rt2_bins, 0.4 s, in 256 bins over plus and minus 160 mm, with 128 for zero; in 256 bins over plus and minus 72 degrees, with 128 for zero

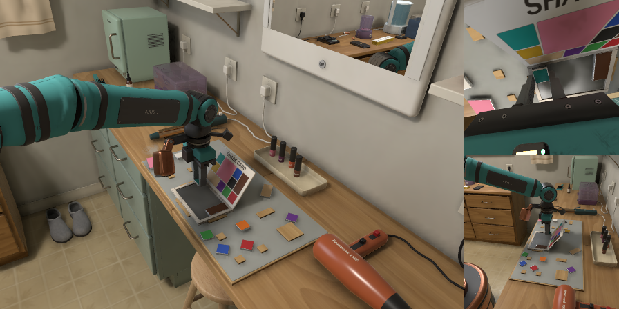R 634 361 41, 0 0 -100, 19 -98 0, 28. Base. Camera 393 -461 663, 32 78 -53, 93 -37 3

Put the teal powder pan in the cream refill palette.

0 128 128 126 128 128 128 198 128 128 128
